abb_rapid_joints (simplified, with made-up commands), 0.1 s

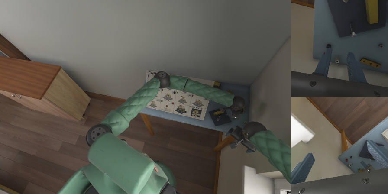R joints -23 134 19 134 114 -56 60, 547 -314 349, 0 0 -100, 11 99 0, 110. L joints 79 6 -94 79 79 -71 9, 802 -245 113, 8 -19 -98, 91 42 -1, 31. Torso joints 906. Base. Camera 164 -168 1296, 27 41 -87, 65 -75 -15
T_ROB_R: MoveAbsJ [-23.0,133.6,18.7,134.3,114.0,-56.4,59.7], v10, fine, tool0;
T_ROB_R: g_MoveTo 110.0;
T_ROB_L: MoveAbsJ [79.3,6.3,-93.6,79.3,78.7,-71.4,8.9], v10, fine, tool0;
T_ROB_L: g_MoveTo 31.4;
Set_torso [905.5];
Set_base [0.0,0.0,0.0];

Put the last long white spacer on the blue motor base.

T_ROB_R: MoveAbsJ [-22.9,133.7,18.8,134.4,114.0,-56.3,59.8], v10, fine, tool0;
T_ROB_L: MoveAbsJ [78.5,0.5,-93.5,70.1,79.0,-70.6,5.4], v400, fine, tool0;
